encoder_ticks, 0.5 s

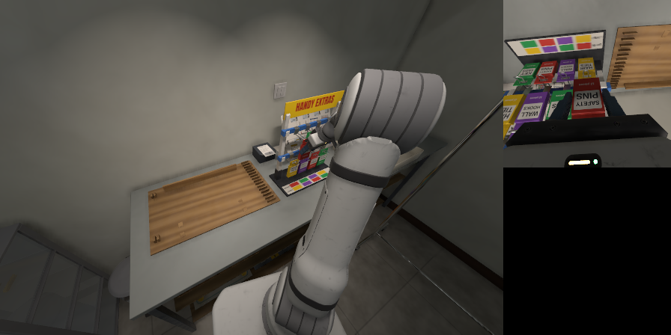R joints 38 16 105 34 46 -73, 547 -270 272, 48 13 -87, -24 97 1, 57. Torso joints 526. Base. Head -14 41. Camera 6 129 715, 73 -18 -66, -24 -97 0
2482,2226,3239,2430,2568,1218,57,526,0,0,2048,1887,2518

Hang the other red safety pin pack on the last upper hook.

2476,2230,3235,2431,2563,1222,54,526,0,0,2048,1886,2518
